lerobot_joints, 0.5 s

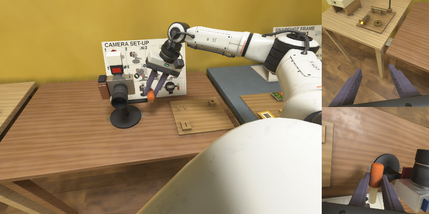R joints 80 71 -80 87 -79 71 -131, 527 -381 151, 25 32 -91, 53 75 40, 29. L joints 41 65 -36 120 -132 75 44, 551 330 193, 67 0 -74, 0 -100 0, 69. Torso joints 363. Base. Head -44 44. Camera 129 -57 557, 52 -50 -69, -70 -72 0
{"right_j1.pos": 79.5, "right_j2.pos": 70.7, "right_j3.pos": -80.1, "right_j4.pos": 87.0, "right_j5.pos": -78.7, "right_j6.pos": 70.8, "right_j7.pos": -131.2, "right_grip.pos": 22, "left_j1.pos": 41.0, "left_j2.pos": 64.7, "left_j3.pos": -36.5, "left_j4.pos": 119.7, "left_j5.pos": -132.1, "left_j6.pos": 74.7, "left_j7.pos": 44.0, "left_grip.pos": 54, "t1.pos": 363.2, "forward.pos": 0.0, "left.pos": 0.0, "turn_left.pos": 0.0, "pan.pos": -44.1, "tilt.pos": 43.7}

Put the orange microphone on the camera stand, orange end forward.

{"right_j1.pos": 79.5, "right_j2.pos": 70.8, "right_j3.pos": -80.1, "right_j4.pos": 87.2, "right_j5.pos": -78.8, "right_j6.pos": 70.7, "right_j7.pos": -131.1, "right_grip.pos": 31, "left_j1.pos": 41.0, "left_j2.pos": 64.7, "left_j3.pos": -36.5, "left_j4.pos": 119.7, "left_j5.pos": -132.1, "left_j6.pos": 74.7, "left_j7.pos": 44.0, "left_grip.pos": 54, "t1.pos": 363.0, "forward.pos": -0.1, "left.pos": 0.0, "turn_left.pos": 0.0, "pan.pos": -44.0, "tilt.pos": 43.7}
